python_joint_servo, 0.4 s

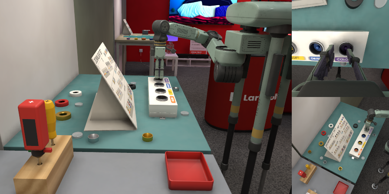R joints 96 104 -67 124 117 -99 34, 533 -170 95, 0 5 -100, 0 -100 -5, 37. Torso joints 604. Base. Camera 613 1077 413, -1 -94 -34, -100 0 3
arm.servo_j([1.676, 1.810, -1.170, 2.166, 2.045, -1.727, 0.587])
arm.gripper.move(0.037)
torso.move(0.604)
base.move(0.000, 0.000, 0.000)

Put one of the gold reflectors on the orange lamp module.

arm.servo_j([1.677, 1.849, -1.139, 2.173, 2.052, -1.748, 0.602])
arm.gripper.move(0.052)
